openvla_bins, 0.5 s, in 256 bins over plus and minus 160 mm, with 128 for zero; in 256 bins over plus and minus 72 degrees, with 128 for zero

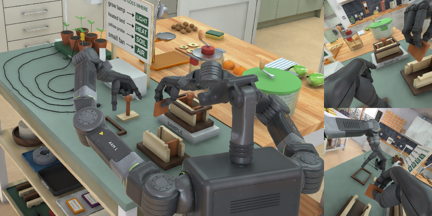R 1 -17 1643, -39 77 51, -64 -62 45, 5, tips 17 40 122, 22 61 124, 3 59 122, -10 40 66, -21 39 60. L -126 -22 1746, 25 93 27, -75 36 -55, 72, tips 15 13 123, 15 -106 124, 6 -44 74, -10 -40 65, -22 -39 58. Base. Camera 947, 5 -88 -47

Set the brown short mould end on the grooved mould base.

120 150 132 124 135 133 0 128 128 128 128 128 128 128 128 128 128 128 128 128 128 128 70 162 167 150 121 156 192 128 128 128 128 128 128 128 128 128 128 128 128 128 128 129 128 128 128
